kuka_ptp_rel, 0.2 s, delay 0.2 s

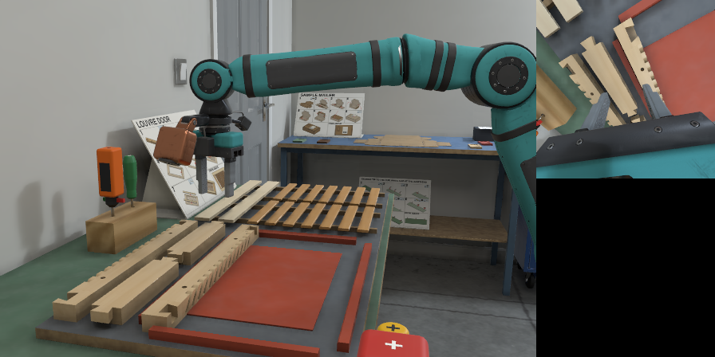R joints 0 19 76 0 84 -66, 854 -7 149, 0 0 -100, -91 42 0, 56. Camera 662 1038 387, 8 -98 -20, -100 -8 0

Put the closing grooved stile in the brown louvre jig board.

PTP_REL {A1 -1.71, A2 3.90, A3 -4.90, A4 0.18, A5 0.95, A6 -2.24}
